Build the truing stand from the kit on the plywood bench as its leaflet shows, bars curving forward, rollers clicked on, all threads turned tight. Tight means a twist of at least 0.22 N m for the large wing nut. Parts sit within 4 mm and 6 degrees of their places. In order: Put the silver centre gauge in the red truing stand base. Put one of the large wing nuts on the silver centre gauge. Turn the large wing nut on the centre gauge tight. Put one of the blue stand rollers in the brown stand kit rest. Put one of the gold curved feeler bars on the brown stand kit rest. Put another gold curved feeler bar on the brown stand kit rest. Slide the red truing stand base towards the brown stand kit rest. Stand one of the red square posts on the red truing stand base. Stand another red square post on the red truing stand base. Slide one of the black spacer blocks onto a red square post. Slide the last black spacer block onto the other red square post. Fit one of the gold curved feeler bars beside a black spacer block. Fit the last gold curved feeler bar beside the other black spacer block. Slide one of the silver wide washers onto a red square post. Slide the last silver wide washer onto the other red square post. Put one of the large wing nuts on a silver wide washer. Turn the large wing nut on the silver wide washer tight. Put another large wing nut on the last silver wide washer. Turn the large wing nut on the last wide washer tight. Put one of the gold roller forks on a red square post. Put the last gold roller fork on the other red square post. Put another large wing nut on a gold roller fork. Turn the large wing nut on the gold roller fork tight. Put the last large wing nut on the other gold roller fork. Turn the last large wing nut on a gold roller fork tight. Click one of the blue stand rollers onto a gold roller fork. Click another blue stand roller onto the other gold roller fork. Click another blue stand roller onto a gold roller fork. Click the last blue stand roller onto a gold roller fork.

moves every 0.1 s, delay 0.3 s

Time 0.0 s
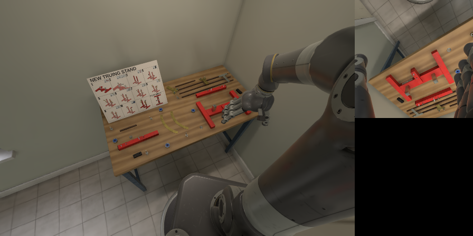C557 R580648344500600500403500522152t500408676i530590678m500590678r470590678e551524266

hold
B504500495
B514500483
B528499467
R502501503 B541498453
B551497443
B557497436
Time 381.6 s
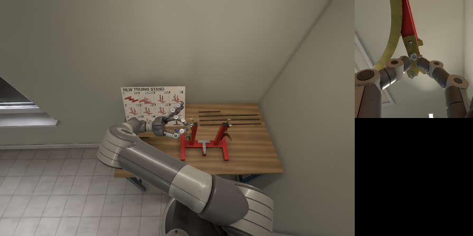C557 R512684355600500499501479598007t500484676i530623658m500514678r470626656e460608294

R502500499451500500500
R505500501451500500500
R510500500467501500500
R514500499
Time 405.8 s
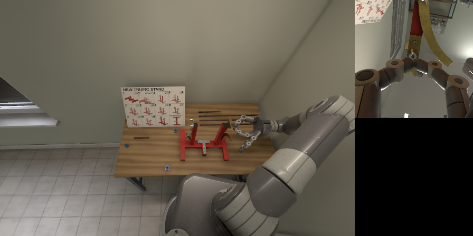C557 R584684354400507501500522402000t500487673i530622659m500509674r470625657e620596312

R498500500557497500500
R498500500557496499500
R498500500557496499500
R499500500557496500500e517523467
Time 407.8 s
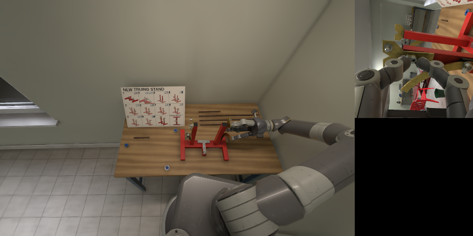C557 R578684354400508502508600501009t500482676i530622659m500515678r470625657e635604289

R499500500447503500500i500502498m500501499
R499500500447503500500t500504499m500502499
R499501500447503500500m500503499e479494525
R499501500448504501500t500505499
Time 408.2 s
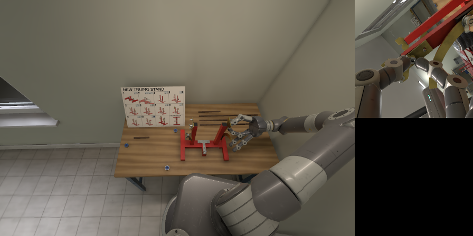C557 R578684354400507502504569427008t500482676i530622659m500514679r470625657e627597302

R499501499448504501500
R499501499451503500500t500503499m500498500
R499501500469501500500t500501500m500495501
Rt500499500m500493501
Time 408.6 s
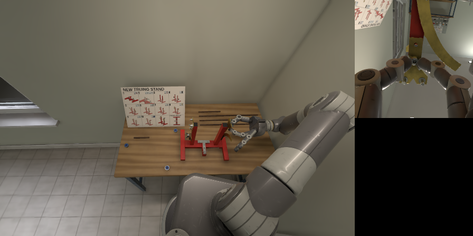C557 R578684354400507502497495400009t500485676i530621660m500517678r470625657e618593313

R500500499499500501500t500497500
Rt500496500m500492499
R499501500501500500500m500492497
R501501500517499500500
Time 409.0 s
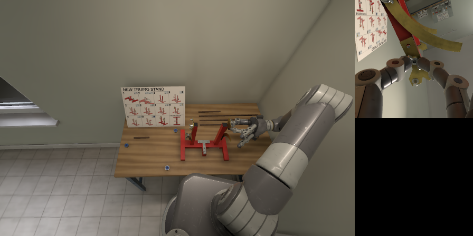C557 R578684354400508501496458409008t500484676i530621660m500515679r470625657e611593320

R506501500539497500500
R509501499551496499500t500504499i500502499m500504499
R510500500554497499500t500503500m500508501
R507500500554497499500m500508501
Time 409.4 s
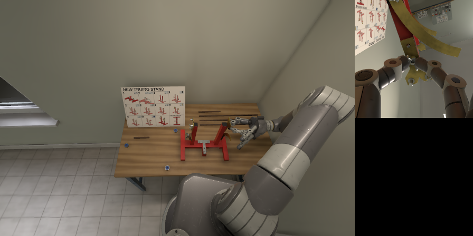C557 R579684354400507501497475403006t500480676i530621660m500510678r470625657e613593318

R505500500554496500500m500502500e525512469
R504500500554496500500m500499500e524514468
R502500500553497500500
R500499500553497499500
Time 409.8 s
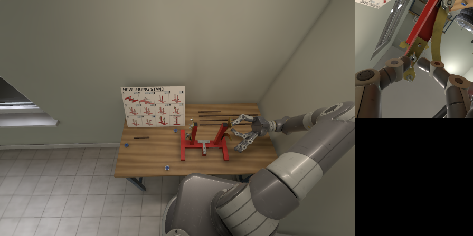C557 R582684354400507501503555416009t500483676i530622659m500516678r470625657e624596306

R499500500553497499500
R500500500553496500500
R501500500553496500500e515526471
R501500500553497500500
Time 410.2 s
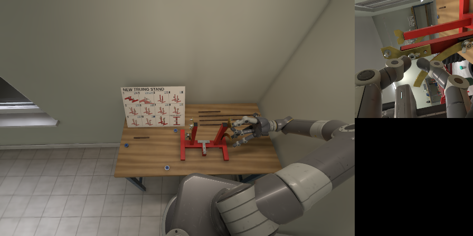C557 R583684354400507502507599485008t500483676i530623659m500515678r470625657e633603293

R500500500553497500500
R498499500554496499500
R496500500553496499500
R492500500537497500500
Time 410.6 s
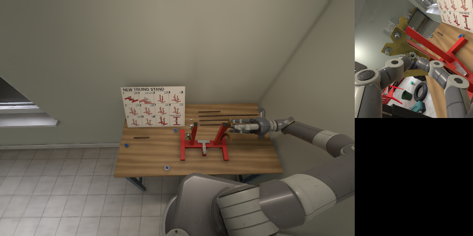C557 R583684354400507502506578562008t500483676i530623659m500515678r470625657e639613281

R486500500514499500500e501509493
R488500500486501500500e500494503
R494500500461503500500
R499500500448504500500
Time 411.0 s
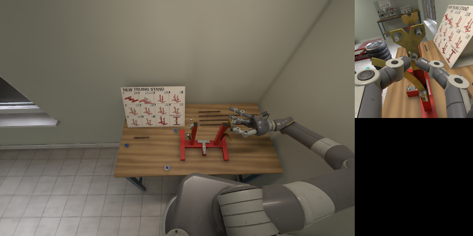C557 R580684354400507501503525597008t500483676i530623659m500515678r470625657e642623272

R500499500445504500500m500498500
R499500500446504501500t500500499m500497499e490474524
R499500500447504501500t500501499m500495499
R500501500446504500500m500494499
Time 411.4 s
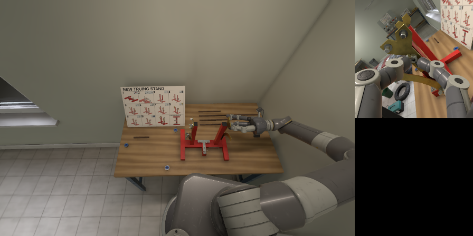C557 R578683354400507501506575566010t500483676i530623659m500516678r470625657e640614277

R500500500446504500500t500502499m500494499
R499500500446504500500
R499500500447503500500e482484527
R499500500447503501500
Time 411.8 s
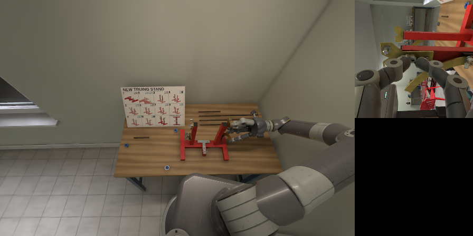C557 R578684354400507502507599489008t500482676i530623659m500514679r470625657e635604289

R499500500446504501500
R499501500446504500500
R499501500447503500500
R499501500447503500500
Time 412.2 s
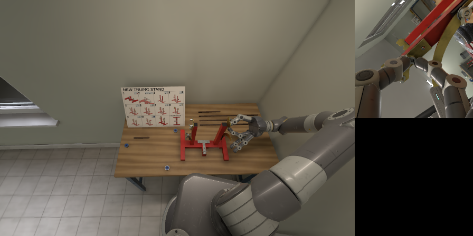C557 R578684354400507502503559419007t500482676i530623659m500512678r470625657e627597302

R499501500447503500500e477498524
R498501500463502501500
R498501500485501501500t500501500m500502500
Rt500502500m500504499
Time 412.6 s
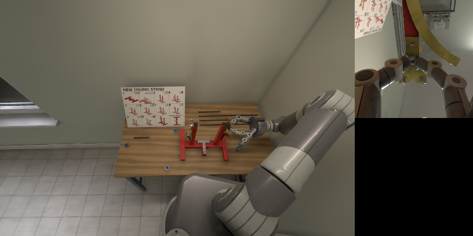C557 R578684354400508502497481402007t500482676i530623659m500512678r470625657e616593314

R499502499t500503501m500505499
Rt500504501
R501500499507499500500m500501499
R505500499527498500500t500502500m500497500
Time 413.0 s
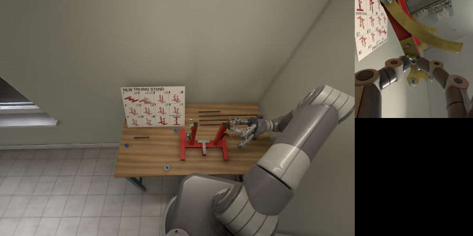C557 R578683354400507502495458409009t500483676i530623659m500515678r470625657e612592318

R508500499546497500500t500500498m500496500
R509500499553496499500t500498499m500497501
R508500500554496499500
R506500500554497500500
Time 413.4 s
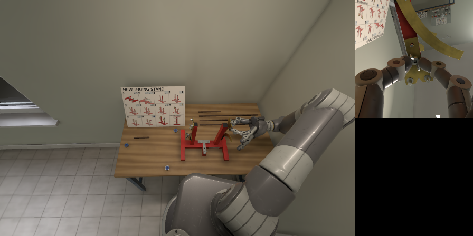C557 R579684353400507501498485401007t500486677i530623659m500517677r470625657e616593315

R505500500553497500500e524513468
R503500500553497499500
R501500500553497499500
R500500500553496500500
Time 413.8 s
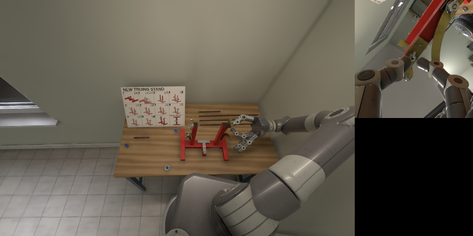C557 R582684353400507501503563422007t500484676i530623659m500515678r470625657e626597303

R500500500553496500500
R500500500553497500500e515524471
R500499500553497499500
R500500500553497499500
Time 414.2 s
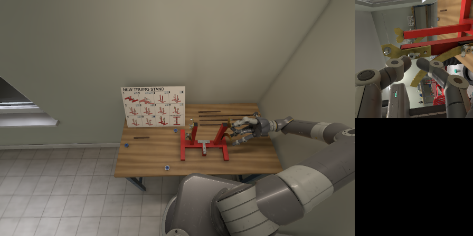C557 R583684354400507501507600494007t500484676i530623659m500514678r470625657e635604290

R499500500553496500500
R498500500553496500500
R495500500547497500500e504528479
R488500500526498500500e502516488
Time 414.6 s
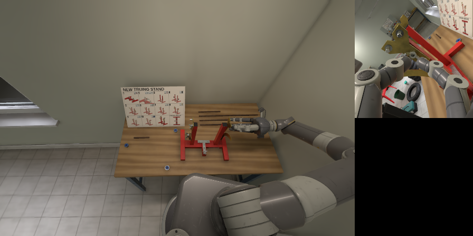C557 R582684354400507502506572569007t500484676i530623659m500514678r470625657e640615278

R486500500500500500500e500499500
R491500501473502500500e499485508
R497499500454503500500
R499501499446504500500
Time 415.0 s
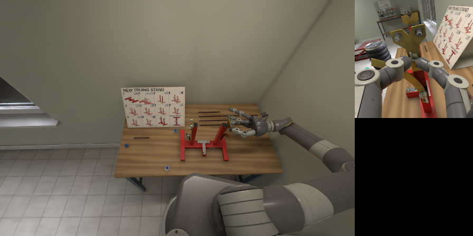C557 R579685354400507501503527596007t500484676i530623659m500514678r470625657e642626271

R499500500446504500500m500499499
R499500500446504500500m500498499e490474525
R500500500446504500500t500502499
R500501500447504500500m500497498
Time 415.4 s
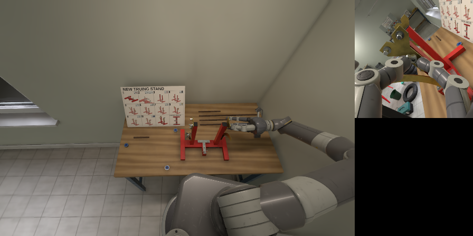C557 R578683354400507502507582557009t500483676i530623659m500515678r470625657e640614278

R499501500447504501500t500503499m500496499
R499500500447504501500
R499500500446503500500
R499500500446503500500e480486528
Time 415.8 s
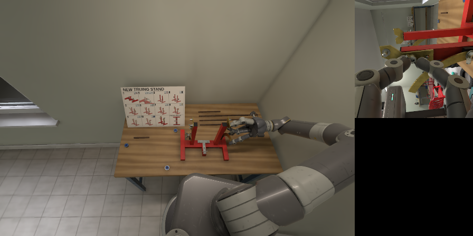C557 R578684354400507502507597478009t500482676i530623659m500514677r470625657e635604289

R499501500447503500500t500501500m500501501
R499501500447503500500t500502500m500503501
R498501500446504501500t500503500m500504501
R498501500446504501500t500504499
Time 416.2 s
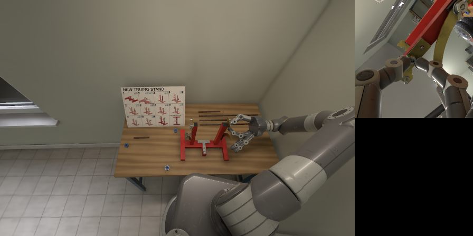C557 R578684354400507502502550413007t500482676i530623659m500513678r470625657e627596302

R499501499453503501500t500504499m500502500
R499501500474501500500t500503498m500499498
Rm500495498
Rt500501498m500492497
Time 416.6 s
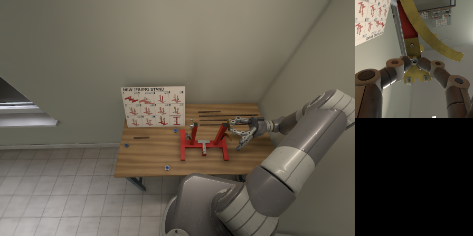C557 R578684354400507502496471404010t500484676i530623659m500518679r470625657e616593314

Rt500499499m500489498
R501500499507499500500e507502494
R504501499528498500500
R508501499547497500500
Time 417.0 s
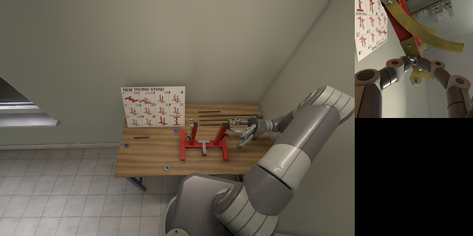C557 R578684354400508502495458409009t500484675i530623659m500516678r470625657e613593318

R510500499554496500500t500501501m500503500
R509500500554496499500m500507501
R506500500554497499500m500506501e525512469
R504500500554497500500m500502501e524515467
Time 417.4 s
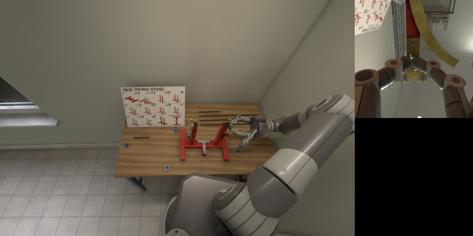C557 R580684353400507501499507400002t500483675i530623659m500508677r470625657e619594311

R503500500554496500500
R501500500554496499500
R500500500554497499500
R500500500554497500500
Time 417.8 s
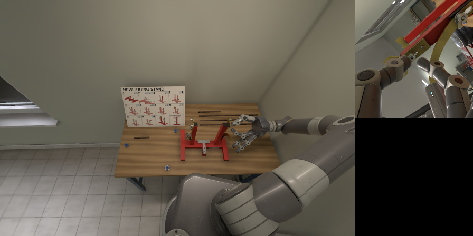C557 R582684354400507501505578438008t500483676i530623659m500515678r470625657e630600298

R501499500554496500500e514526472
R500500500554496500500
R500500500554496500500
R499500500554496500500
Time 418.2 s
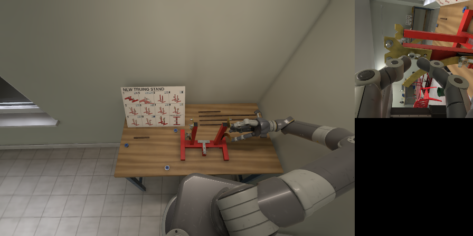C557 R582684354400507501507598518008t500483676i530623659m500515678r470625657e637608286

R498499500554497500500e506531475
R494499500547497500500
R489500500526498500500
R486500500500500500500
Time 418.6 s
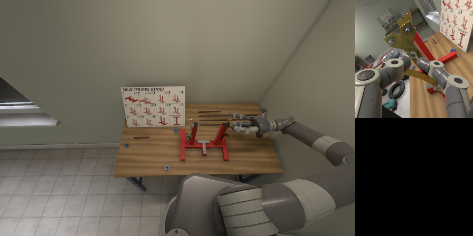C557 R582684354400507501505552585008t500483676i530623659m500515678r470625657e641620274

R490501500472502500500
R497500500453503500500e497473517
R500500500446504500500m500499499
R500501500445504500500m500497499
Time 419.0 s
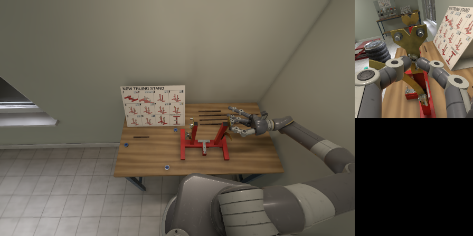C557 R578682354400507501503530595008t500483676i530623659m500515678r470625657e642625269

R499501500445504500500m500496498
R499500500446504500500t500501499m500496498e489474525
R499500500446504500500t500503498m500495498
R500500499446504500500t500504498m500496499
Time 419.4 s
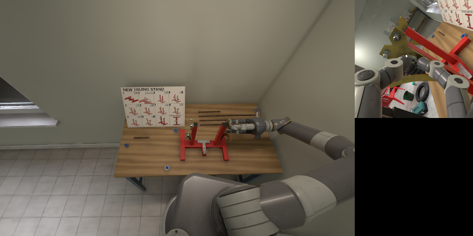C557 R577684354400507501507590542009t500482676i530623659m500515678r470625657e640614279

R500500500446504500500t500506498
R499500500446504500500e482483528
R499501500446503500500
R499501500446503500500
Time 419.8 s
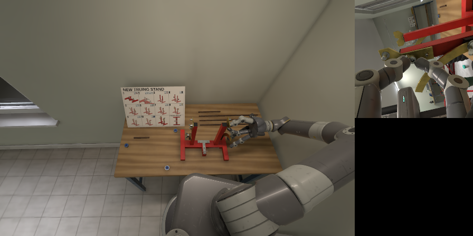C557 R578684353400507502506592461008t500482676i530623659m500514678r470625657e634603291

R499501500446504500500t500501500m500503501
R498501500446504501500t500501501m500504502
R498501499445503501500m500505502e478496526
R499501500452502500500
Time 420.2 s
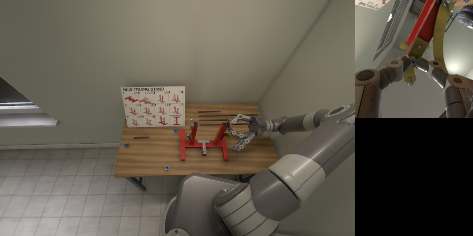C557 R578684354400508502501532405006t500483676i530623659m500513677r470625657e625595304

R499501500474501500500m500501500
Rt500501499m500497499
hold
R500501499500500500500
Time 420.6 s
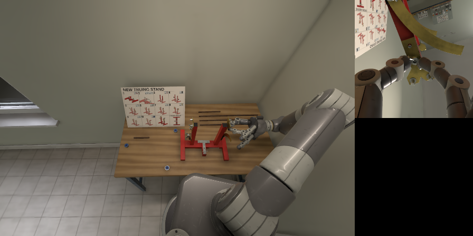C557 R578684354400508501496460409011t500483677i530623659m500518680r470625657e616593315

hold
hold
R503500499524498500500
R507500499547496500500
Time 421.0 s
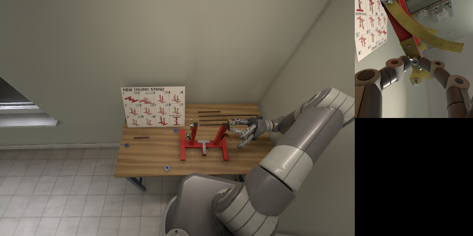C557 R577684354400508502495458409011t500483676i530623659m500517679r470625657e615593316

R510500499555496500500t500500499m500497499
R510500500555497500500t500499500
R507500501555497500500t500499500e525514468
R504499500554496499500e523515469
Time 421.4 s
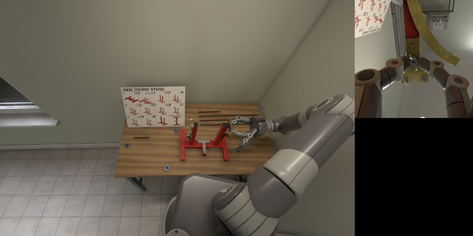C557 R579684353400507501499502400009t500484676i530623659m500516679r470625657e620594311

R503500500554496499500e520516470
R502500500554497500500
R500500500554497500500
R500500500555496500500
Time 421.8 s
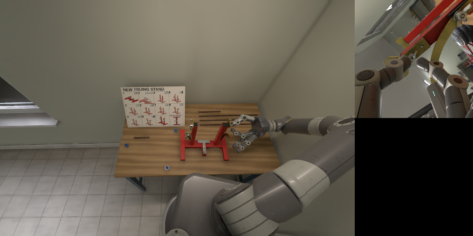C557 R582684353400507501505577436008t500483676i530623659m500514678r470625657e631600297

R500499500555496500500e513525472
R500500500554497500500
R500500500554497500500
R499500500554496499500
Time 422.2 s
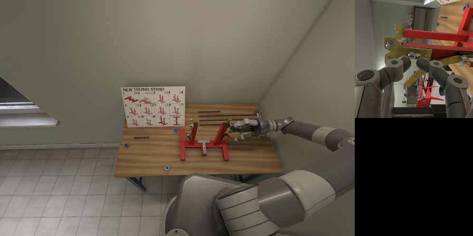C557 R582684354400507501507599515008t500483676i530623659m500514678r470625657e638609285

R498500500554496499500e505532476
R495500500551496500500
R490499500531498500500
R486499500506500500500
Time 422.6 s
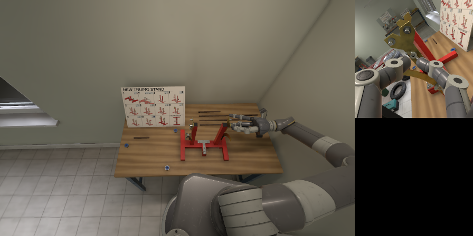C557 R582684354400508501505554584008t500483676i530623659m500514678r470625657e642621274

R489500500477502500500
R496501500455503501500
R500500500446504501500
R500500500445504500500t500501501e494470523
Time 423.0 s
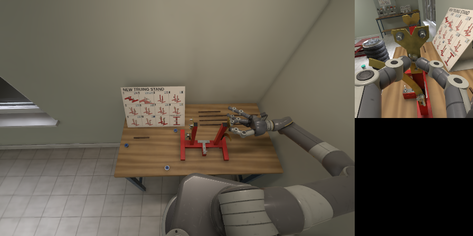C557 R578684354400507501503525597008t500483676i530623659m500514678r470625657e643629268

R499500500445504500500t500502501
R499500500445504500500t500503500e490472525
R499500500445504500500t500504499m500499499
R499501500445504500500
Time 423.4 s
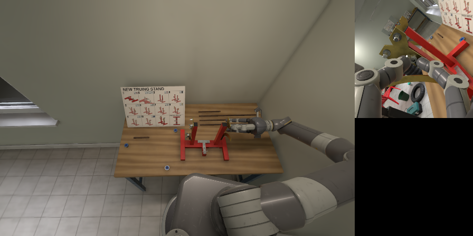C557 R577683354400507502507587548009t500482676i530623659m500515678r470625657e641615277

R499501500446504500500e484478528
R499501500446503500500
R499501500445503501500t500501498m500500501
R499501500445504500500e480486528
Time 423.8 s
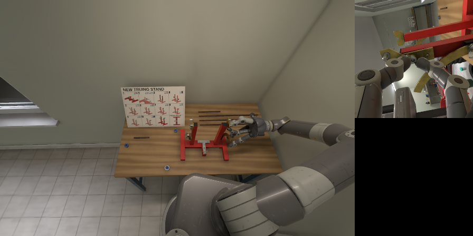C557 R577684354400507502506594466009t500483677i530623659m500515678r470625657e635604289

R499501500446504500500t500502497
R499501499446503500500
R499501500445503501500t500503498m500499499
R499501500449503501500t500504500m500498498
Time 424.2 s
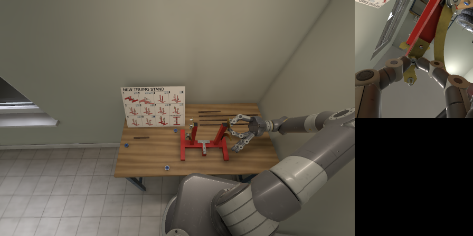C557 R577684354400507502501537407009t500483676i530623659m500515679r470625657e627596301

R499501500469502500500t500504501
R500501499489500500500t500504503m500496498
Rt500503502m500493497
Rt500501502m500491497
